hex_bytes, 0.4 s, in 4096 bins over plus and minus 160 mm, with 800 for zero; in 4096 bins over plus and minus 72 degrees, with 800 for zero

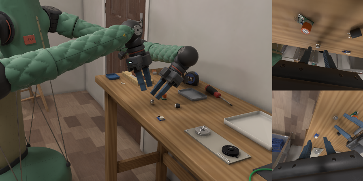R 49 369 1042, 31 94 -15, 48 -2 88, 40. L 96 443 1140, -62 74 -25, 37 0 -93, 40. Camera 1288, 1 35 94, 100 -3 0

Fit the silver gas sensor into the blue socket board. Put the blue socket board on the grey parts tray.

674816A8C8C5959B4FA318247EF8137FF8007FFA24
